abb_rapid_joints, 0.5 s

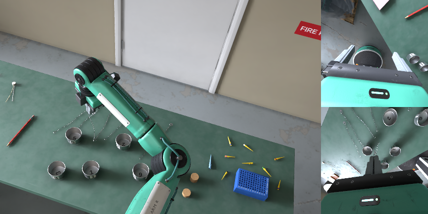R joints 91 57 -66 84 87 -109 -76, 637 -439 244, 9 3 -100, -97 -21 -9, 1. L joints 93 12 -77 72 88 -103 62, 664 8 193, 0 0 -100, 2 -100 0, 110. Torso joints 531. Camera -33 -263 1138, 51 -36 -78, -47 -88 10
T_ROB_R: MoveAbsJ [90.6,57.1,-65.9,83.9,86.8,-108.9,-76.4], vmax, fine, tool0;
T_ROB_R: g_MoveTo 1.5;
T_ROB_L: MoveAbsJ [92.9,11.9,-77.0,72.3,88.4,-103.4,61.7], vmax, fine, tool0;
T_ROB_L: g_MoveTo 110.0;
Set_torso [531.3];

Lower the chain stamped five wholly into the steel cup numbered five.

T_ROB_R: MoveAbsJ [95.7,46.7,-72.1,72.5,86.9,-107.8,-76.6], vmax, fine, tool0;
T_ROB_R: g_MoveTo 0.0;
T_ROB_L: MoveAbsJ [93.0,11.9,-77.1,72.3,88.6,-103.3,61.8], vmax, fine, tool0;
